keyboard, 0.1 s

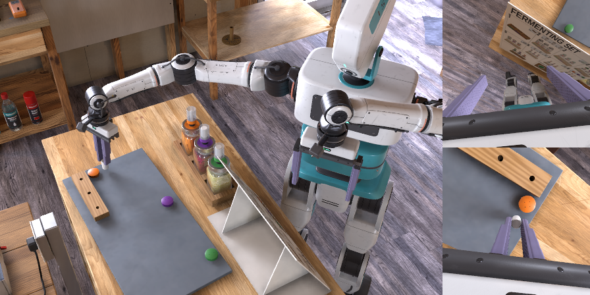R -423 1308 1314, -6 100 -7, -80 0 60, 21. L 247 1000 901, 0 100 0, -91 0 41, 128. Base. Camera 1374, -1 69 72, 100 1 0

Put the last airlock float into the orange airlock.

R> r3 x20
